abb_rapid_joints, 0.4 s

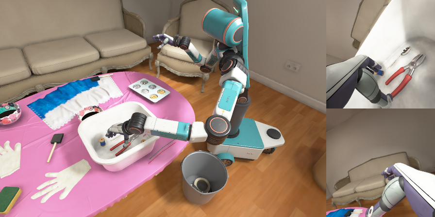R joints 29 36 8 142 0 -67 94, 619 -315 741, 88 29 -37, 43 -83 36, 93, tips 15 -10 122, 21 103 119, 4 105 123, -13 105 119, -28 102 98. L joints 61 70 -34 83 87 -47 -41, 684 472 528, 22 16 -96, -80 59 -8, 75, tips 15 -2 122, 21 -93 122, 4 -92 123, -13 -93 119, -28 -93 103. Torso joints 28. Camera 415 1009 1237, 7 -75 -65, -99 -13 3
T_ROB_R: MoveAbsJ [29.4,36.2,8.0,141.7,-0.1,-66.8,94.5], vmax, fine, tool0;
T_ROB_R: g_MoveTo 93.1;
T_ROB_R: Set_thumb [14.9,-9.7,122.0];
T_ROB_R: Set_index [21.3,103.4,119.1];
T_ROB_R: Set_middle [3.9,105.1,122.9];
T_ROB_R: Set_ring [-12.5,105.4,119.5];
T_ROB_R: Set_little [-28.4,101.5,98.4];
T_ROB_L: MoveAbsJ [60.5,69.5,-34.4,83.0,86.8,-47.4,-41.4], vmax, fine, tool0;
T_ROB_L: g_MoveTo 75.5;
T_ROB_L: Set_thumb [15.0,-2.0,121.7];
T_ROB_L: Set_index [21.3,-92.6,122.1];
T_ROB_L: Set_middle [3.5,-92.4,123.2];
T_ROB_L: Set_ring [-12.9,-93.1,119.3];
T_ROB_L: Set_little [-27.8,-92.7,102.9];
Set_torso [28.5];

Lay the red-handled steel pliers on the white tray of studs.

T_ROB_R: MoveAbsJ [29.5,36.1,7.9,141.5,-0.1,-66.6,94.5], vmax, fine, tool0;
T_ROB_L: MoveAbsJ [61.1,69.3,-34.8,83.2,86.8,-49.3,-39.9], vmax, fine, tool0;
T_ROB_L: Set_thumb [15.0,-1.8,121.6];
T_ROB_L: Set_index [21.2,-92.5,122.2];
T_ROB_L: Set_middle [3.5,-92.6,123.2];
T_ROB_L: Set_ring [-12.9,-93.0,119.3];
T_ROB_L: Set_little [-27.8,-92.8,102.6];
